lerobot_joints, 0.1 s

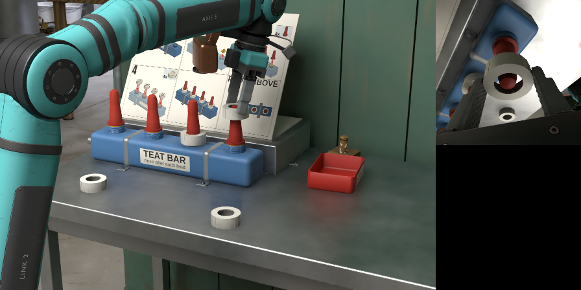R joints 9 11 77 7 103 -150, 720 -72 173, -19 15 -97, -62 -79 0, 55. Camera -518 -839 583, 79 52 -32, 55 -84 -1
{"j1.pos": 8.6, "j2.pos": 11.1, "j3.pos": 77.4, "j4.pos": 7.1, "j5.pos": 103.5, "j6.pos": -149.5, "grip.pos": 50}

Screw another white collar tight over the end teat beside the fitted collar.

{"j1.pos": 8.5, "j2.pos": 10.8, "j3.pos": 81.6, "j4.pos": 7.0, "j5.pos": 99.6, "j6.pos": -150.0, "grip.pos": 43}
